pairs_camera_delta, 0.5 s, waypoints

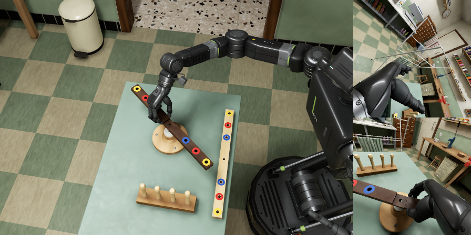R -49 2 1614, 25 77 58, -83 48 -28, 29, tips 12 24 124, 24 67 125, 7 69 125, -10 43 56, -22 42 51. L 348 313 1078, -94 -22 25, 27 -94 20, 96, tips 15 12 123, 21 -106 124, 4 -106 125, -13 -107 122, -28 -104 102. Base. Camera 1464, -4 -55 -84

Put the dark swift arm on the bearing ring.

R: position x=+2 y=+4 z=+4 rotation rx=-0.1 ry=+0.1 rz=-0.1 grip=-15 thumb thumb_x=+9 thumb_y=+44 thumb_z=-20 index index_x=-4 index_y=-23 index_z=-8 middle middle_x=-2 middle_y=-21 middle_z=-9 ring ring_x=+0 ring_y=+0 ring_z=+0 little little_x=+0 little_y=+0 little_z=+0 | L: position x=+0 y=+0 z=+0 rotation rx=+0.0 ry=+0.0 rz=+0.0 | base forward=+0 left=+0 turn_left=+0.0
